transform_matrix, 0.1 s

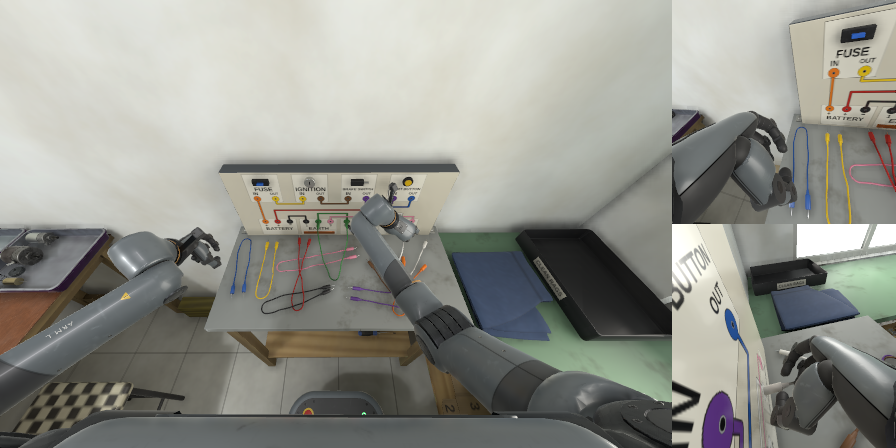R 655 -233 79, 60 -10 -79, -48 -84 -26, 11, tips 18 27 108, 26 66 109, 6 44 75, -13 40 66. L 473 330 169, 12 -36 -92, -82 -56 11, 11, tips 17 -27 107, 26 -65 109, 6 -44 75, -13 -40 67. Base. Head 0 49. Camera 128 0 698, 66 0 -75, 0 -100 0
right matrix: 0.639 -0.482 0.599 0.655 -0.536 -0.838 -0.103 -0.233 0.552 -0.255 -0.794 0.079; gripper: 0.011; thumb: 0.018 0.027 0.108; index: 0.026 0.066 0.109; middle: 0.006 0.044 0.075; ring: -0.013 0.040 0.066
left matrix: 0.557 -0.822 0.121 0.473 -0.745 -0.559 -0.365 0.330 0.367 0.113 -0.923 0.169; gripper: 0.011; thumb: 0.017 -0.027 0.107; index: 0.026 -0.065 0.109; middle: 0.006 -0.044 0.075; ring: -0.013 -0.040 0.067
base: 0.000 0.000 0.000
head: 0.002 0.850

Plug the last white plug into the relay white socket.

right matrix: 0.639 -0.482 0.599 0.650 -0.535 -0.838 -0.103 -0.233 0.552 -0.255 -0.794 0.084; index: 0.025 0.065 0.109; middle: 0.006 0.043 0.074
left matrix: 0.557 -0.822 0.121 0.473 -0.745 -0.559 -0.365 0.331 0.367 0.113 -0.923 0.169; thumb: 0.017 -0.027 0.108; index: 0.026 -0.066 0.109; middle: 0.006 -0.044 0.074; ring: -0.013 -0.041 0.067
base: 0.000 0.000 -0.001
head: 0.004 0.851
